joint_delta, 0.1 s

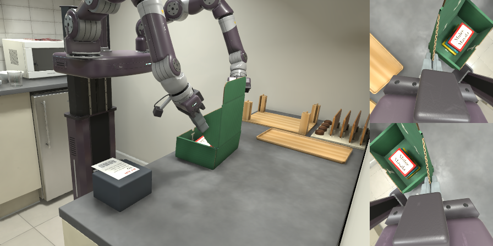R joints 10 57 5 94 -105 -34 42, 548 -153 165, 29 50 -82, 87 -50 0, 6. L joints 13 56 6 95 -106 -35 41, 541 174 164, 29 -50 -82, -86 -52 1, 6. Torso joints 877. Base. Camera 921 -887 443, -49 82 -31, 85 53 5

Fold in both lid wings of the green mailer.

R453409604574849573338494 L454410598576831579356494 B500500500
